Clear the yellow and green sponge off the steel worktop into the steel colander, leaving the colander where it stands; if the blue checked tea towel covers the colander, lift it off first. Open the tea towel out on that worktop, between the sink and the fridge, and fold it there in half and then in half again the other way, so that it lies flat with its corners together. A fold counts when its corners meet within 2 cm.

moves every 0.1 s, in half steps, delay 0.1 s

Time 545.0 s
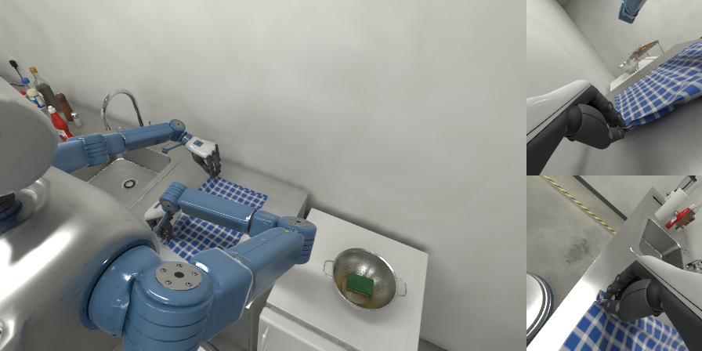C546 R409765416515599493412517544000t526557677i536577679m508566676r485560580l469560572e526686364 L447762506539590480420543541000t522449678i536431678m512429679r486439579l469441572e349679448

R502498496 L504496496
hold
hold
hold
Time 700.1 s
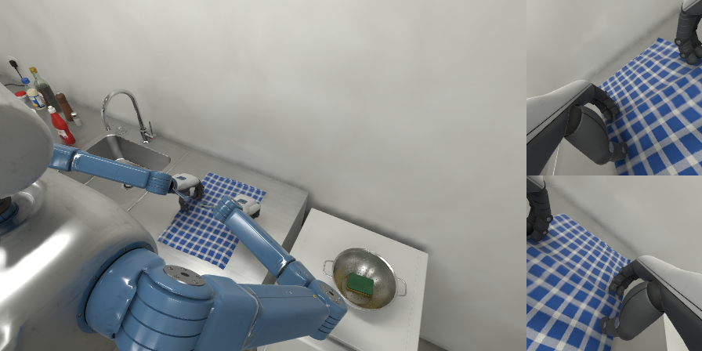C546 R483770437500600501543499590061t521523676i533604678m509607678r486557594l470556585e541702322 L426768465501600502458502409063t519477676i534392678m509393678r486443594l469444585e305672440

R500514490t501504500i500496500m500495500 L494518490t502496500i500506500m500505500
R500514490t501504500i500494500m500495500 L494518490t502496500i500506500m500505500
R500514490m500495500 L494518490t502496501i500506500m500505500
R500514490t500503501i500495500m500495500e502500496 L494518490t502496501i500506500m500505500
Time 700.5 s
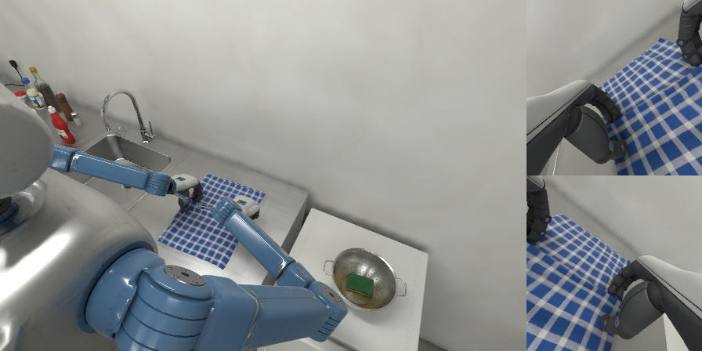C546 R482770436500600501543499590049t521528676i533597678m509600678r486557594l470556585e541702321 L426768464501600502458502409052t519473676i534400678m509400678r486443594l469444585e304673439

R500514490t500503501i500494500m500495500 L494518490t502496501i500506500m500505500
R500514492t500503501m500495500 L494518490502500500500t502496500i500506500m500505500
R500514492t500503500i500495500m500495500 L494518490t502496500i500506500m500505500
R500514490t501504500i500494500m500495500 L494518490t502496500i500506500m500505500
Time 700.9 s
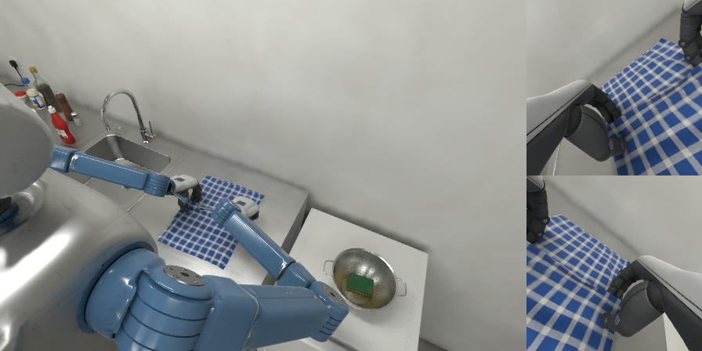C546 R482770435500600501543499590040t521532676i533591678m509595678r486557594l470556585e542702321 L425768463501600502458502409042t520468676i534405678m509405678r486443594l469444585e304673439

R500514490t501504500m500495500 L493518488t502496500i500506500m500505500
R500514490i500494500m500495500 L493518488t502496501i499506500m500505500
R500514490t501503501i500494500m500495500 L493518488t501496501i499506500m500505500
R500514490t500503501i500494500m500495500 L493518488t502496501i500507500m500505500
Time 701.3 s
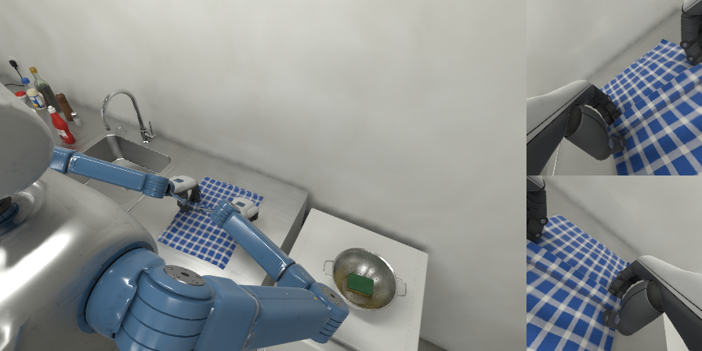C546 R481770434501600502543498590029t521537676i533585678m509589678r486557594l470556585e542702320 L425768462502600502458503409031t520464676i534412679m509412678r486443594l469444585e303673438

R500514490t500503501i500494500m500495500 L494518490t502495500i500507499m500505500
R500514490t500504500i500494499m500495500 L494518490t502495500i500507499m500505500
R500514490t500504500i500494499m500495500 L494518490t501495500i500506500m500505500
R500514490t500504500i500494500m500495500 L496518490t501496500m500505500
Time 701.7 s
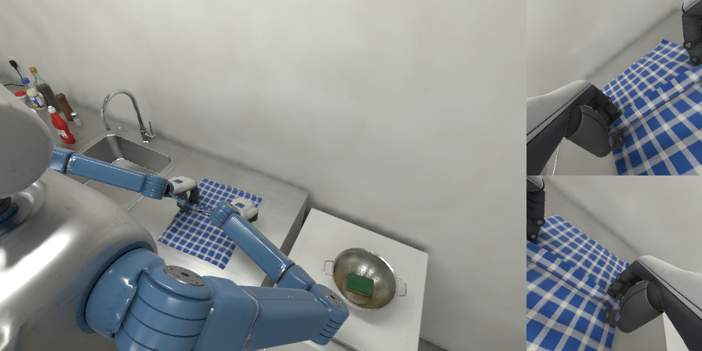C546 R481770433501600502543498590016t521542676i534577678m509582678r486557594l470556585e542702319 L424768460502600502458502409018t520458676i534420678m509418678r486443594l469444585e303673438

R500514490m500495500 L496518490t501496500i500505500m500505500
R500514490t500503501i500495500m500495500 L494518490t501495500i500499500m500505500
R500514490t500503500i500496499m500495500 L494518490t502495500m500505500
R500514490t500504500i500496499m500495500 L494518490t502495500i500498500m500505500
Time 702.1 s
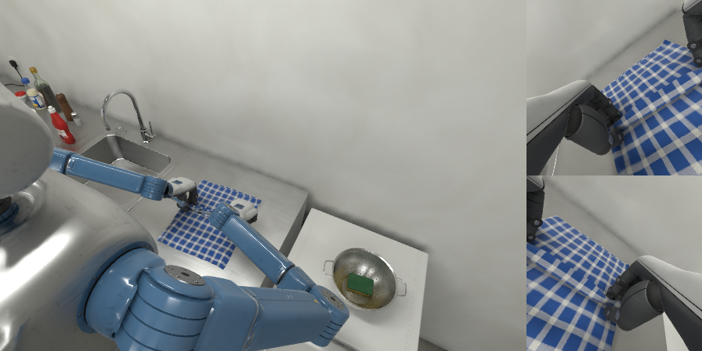C546 R480770432501600502543498590007t521546676i534572679m509577678r486557594l470556585e542702318 L424768459502600502458503409008t520453676i534423678m509424678r486443594l469444585e302673438

R500514492t500505500m500495500 Lt502495500m500505500
Rt500505499i499497499m500498499 Lt502495500m500499500
Rt501518495i497490497m499492496r500500497l500500497 Lt502499500m500501500
Rt503530489i495484493m498485492r500500496l501500496 Lt503487496i499506498m499507497r500500498l501500498
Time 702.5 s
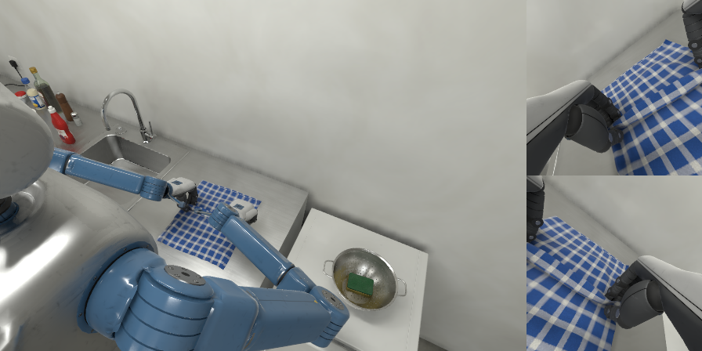C546 R480770431501600503543497590004t522548676i534572678m509575678r486557594l470556585e542703318 L423768459502600503458503409005t520450677i534422678m509426678r486443594l469444585e302673437

Rt503534487i494482492m498483491r500500496 Lt504475492i497512496m499513494r500500496l501499496
Ri494483493r500500496l501501496 Lt505466487i497516494m499517491r500500496
Rr500500496 Lm499515492r500500496l501499496
Rr500500496l501501497 Lt505467487r500500496l501499496
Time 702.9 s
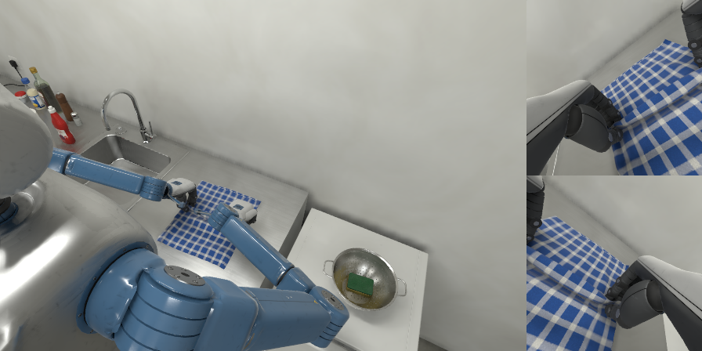C546 R480770431501600503543497590000t521550676i534570678m508573677r486557588l470557580e542703318 L423768458501600502458502409000t520449676i533427677m512428677r486443590l470444581e302673437

Rt504533487m499484492r500501496l500501497 Li496512495m495516492r500500496
Rr499501496l500501497 Lr500499496l500499497
Rr499501496l500501497 Li496513495r500499496l500499497
Rr499501497l500501497 Lr500499496l500499497
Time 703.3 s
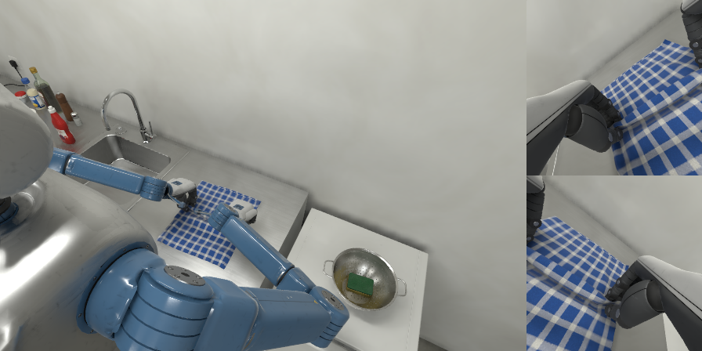C546 R480770431501600503543497590000t521550676i534569678m509573678r486558583l470558575e542703318 L423768458501600502458503409000t519448676i532427677m509428677r486442584l470442576e302673437

Rt504534487m498484491r500501497l500501497 Lr499499496l500499497
Rr500502498 L496516498i498513494l500499497
R502504496 L496506498r499498498e502498502
R502490496r499502499 L496492498e500492504
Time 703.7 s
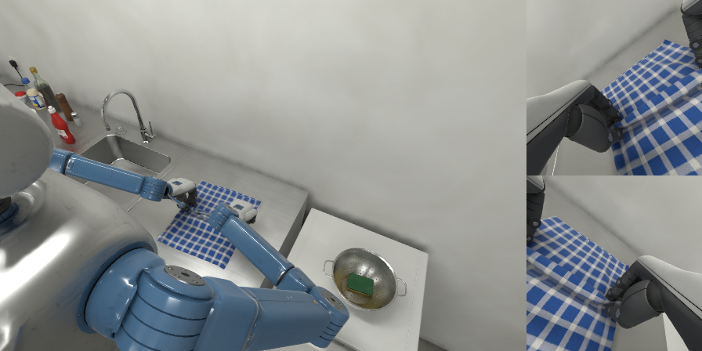C546 R480770431501600502543497590000t521550676i534570678m506572677r486559580l469559573e542703318 L423768458501600502458503409000t520448676i533428677m509428678r486441580l469441573e302673438

R502476496r499502499 L496478498r500498499e496488504
R502462496 L498464498t505466487m498517491r500498499
R500458494m501485492 L498458498
R500458494 L500458498
